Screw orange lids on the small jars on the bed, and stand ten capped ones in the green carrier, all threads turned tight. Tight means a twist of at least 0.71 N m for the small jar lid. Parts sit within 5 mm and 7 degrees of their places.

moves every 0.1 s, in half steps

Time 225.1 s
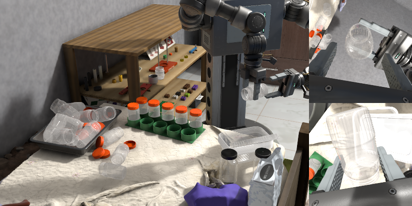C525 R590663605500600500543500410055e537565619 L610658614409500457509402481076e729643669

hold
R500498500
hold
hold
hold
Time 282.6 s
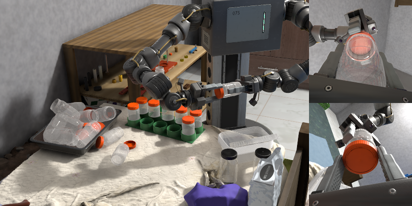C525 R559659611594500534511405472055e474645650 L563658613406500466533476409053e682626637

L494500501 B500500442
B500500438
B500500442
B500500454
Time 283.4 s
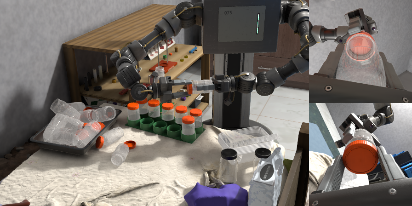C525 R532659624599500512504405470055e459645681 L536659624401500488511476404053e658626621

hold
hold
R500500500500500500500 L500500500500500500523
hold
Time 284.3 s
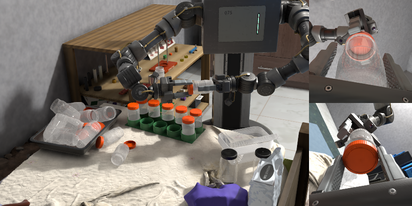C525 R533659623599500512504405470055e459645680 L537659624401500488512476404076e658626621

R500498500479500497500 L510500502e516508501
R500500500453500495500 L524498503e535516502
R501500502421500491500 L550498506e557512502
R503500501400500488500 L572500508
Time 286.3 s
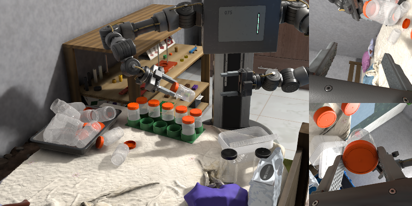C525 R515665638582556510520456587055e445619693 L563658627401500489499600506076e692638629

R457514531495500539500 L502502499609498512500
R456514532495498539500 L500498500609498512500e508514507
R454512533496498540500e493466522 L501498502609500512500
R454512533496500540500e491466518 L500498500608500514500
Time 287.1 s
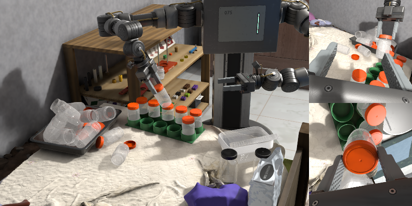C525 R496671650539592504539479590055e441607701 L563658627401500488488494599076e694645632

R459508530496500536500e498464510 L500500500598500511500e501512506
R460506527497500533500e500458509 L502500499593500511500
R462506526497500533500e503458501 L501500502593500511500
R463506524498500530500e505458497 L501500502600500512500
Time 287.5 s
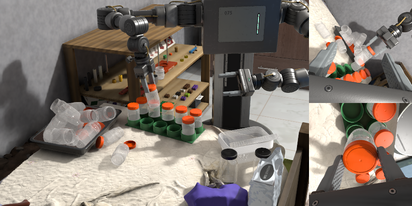C525 R488672655519598502543490590055e441599703 L564659627401500488491438578076e695648634

R466504522498500528500e504462495 L500500500602500511500
R473502518499500521500e502470499 L500502500588500509500
R486500512499500512500e502482499 L500498500564500508500
R494500505 L500498500534500505500
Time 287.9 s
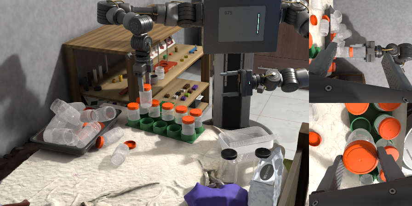C525 R482673660501600500544500590055e442593703 L563658627401500488498402519076e695650636

R498500501501500502500
hold
R500500500 L502500499500500500500
hold
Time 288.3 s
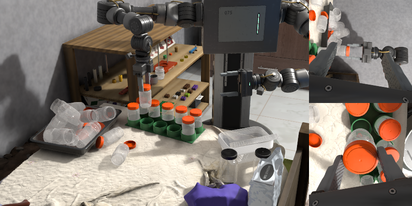C525 R481673660500600500544500590055e442593703 L564658627401500489499401514076e695650636

L500500500
hold
R500502500 L500500500507500501500
R500508500 L500500500530500502500
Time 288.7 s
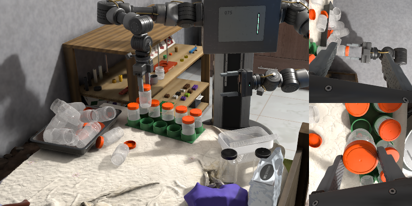C525 R481674660500600500544500590055e442593703 L564659627401500489499400510076e695651636

R501520502 L500500500553500507500
R501540502497500499500 L500498500564500508500
R499558503 L500500500557500507500
R499574503498500496500 L500500500533500503500
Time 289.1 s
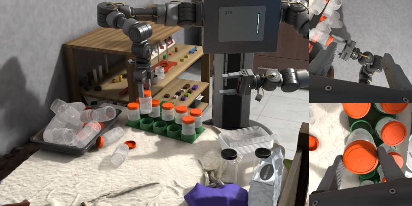C525 R481683660501600499544500590055e442596702 L563658627401500488504405469076e696653638

R499582503
R500580500e499538489
R500568500e501540488 Le500494496
R500550500e499528494
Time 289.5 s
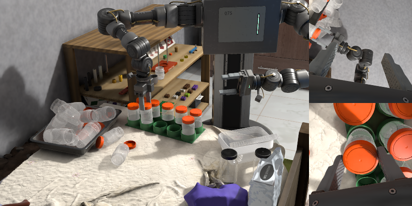C525 R481698660502600500543500590055e442603700 L563659627401500489503405468076e696653638

R500534500e500514496
R500520500e501508497
R500508500500500500510e501502497
R500504500500500500509e499500498
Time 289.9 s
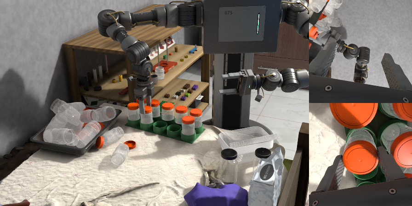C525 R481702660502600499544500590063e442605699 L564658627401500489504405468076e696653638

Re501502502 L500500500
hold
hold
hold
hold
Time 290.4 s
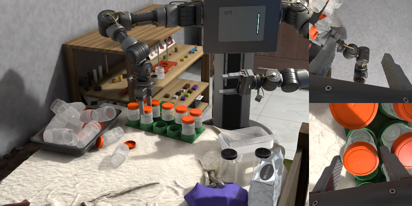C525 R481703660502600499543500590064e442605699 L564658627401500489504405468076e696653638

R500488500
R499476498500500500507
R496466488500502500500
R489466474500504500500
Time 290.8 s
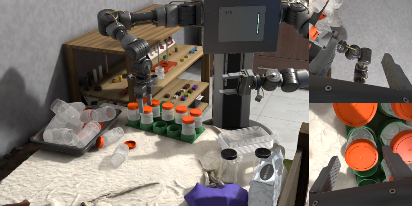C525 R481699659502600499544500590071e442604700 L564658627401500489504405468076e696653638

R480474452501508502500
R472486431501510502500
R464500415501514502500
R460512408500516500500
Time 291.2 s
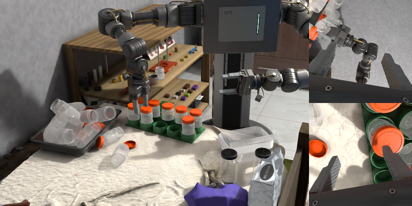C525 R475695647501600500550500586071e444602693 L564659627401500489504405468076e696653638

R457518403500516500500e523496435
R458520405498516501500e531494428
R462526412499516503500e532504430
R467536427499514503500
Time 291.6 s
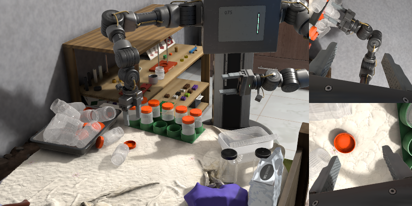C525 R467700627501600500560500580071e450602678 L564658627401500489504405468076e696652638

R475546447499514503500
R485550465498512501500
R493544486500508500500
R498532496500506500500
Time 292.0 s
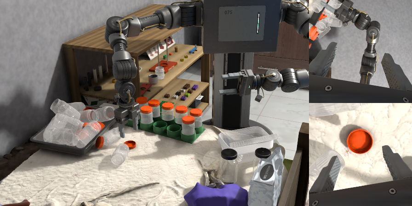C525 R463709619501600500566499575071e454607670 L564659627401500489504405468076e696652638

R500516500
hold
hold
R500508500
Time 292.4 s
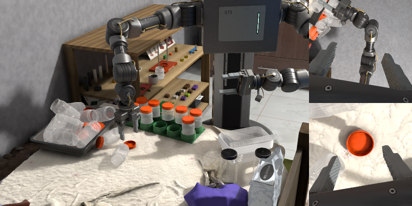C525 R463711619501600500568500574071e455609670 L564658627401500489504405468076e696652638

R498520501
R499536503
R499544503499500503500
R499546503
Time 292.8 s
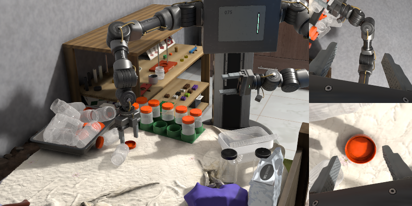C525 R463719619500600500568501574071e456612668 L564659627401500489504405468076e696652638

R499544503
R500532500
R500518500
hold
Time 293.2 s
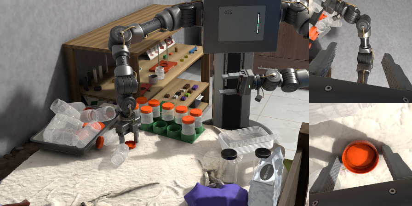C525 R463725619499600500568501574071e457617667 L564659627401500489504405468076e696652638

hold
R500500500500500500460
R500500500500500500460
R500500500500500500460
hold
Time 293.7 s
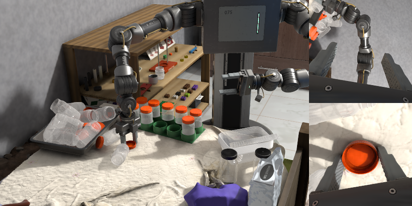C525 R463725619499600500568501574056e457617667 L564659627401500489504405468076e696652638

R500498500500500500460
R500500500500500500490
R500498500500500500490
R500490500500500500490
R500478500e496484500
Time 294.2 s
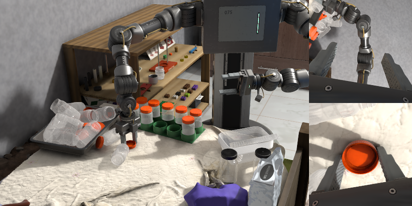C525 R463724619499600500568501574055e457616667 L564659627401500489504405468076e696652638

R501462502501500497500e492472506
R503446501503500492500
R507432501503500483500
R512426501503498476500
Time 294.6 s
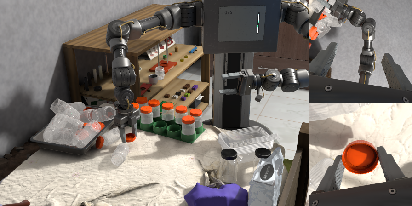C525 R463714619505600500568496574055e455610670 L564658627401500489504405468076e696653638

R523428502504498469500
R535432502504498464500
R552442505504498460500
R564448506504498460500
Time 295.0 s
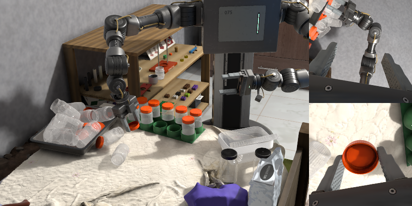C525 R469701620526597503564481574055e452606674 L564659627401500489504405468076e696653638

R572452504504498460500
R576454504504498460500e496496502
R576454504504498460500
R576452504503498458500
